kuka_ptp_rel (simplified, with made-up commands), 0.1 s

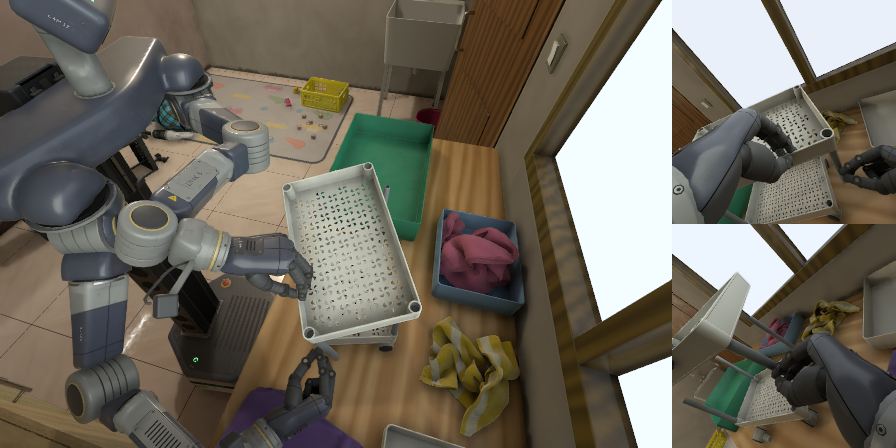R joints 79 47 -59 69 121 -80 6, 492 -330 184, -2 99 -11, 100 1 -5, 0, tips 16 44 122, 25 51 126, 4 51 125, -10 41 61, -21 40 55. L joints -47 97 -79 45 25 -107 93, 458 -273 322, 40 -1 -92, -88 -29 -38, 0, tips 14 -40 123, 24 -52 124, 6 -52 124, -10 -42 56, -22 -42 51. Torso joints 574. Base. Camera 547 -509 788, -7 64 -76, 99 12 1

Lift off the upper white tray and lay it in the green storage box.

L: GRIP(0.2)
L: SET_index({index_x 1.3, index_y -3.7, index_z 2.8})
L: SET_middle({middle_x 0.9, middle_y 0.9, middle_z 0.1})
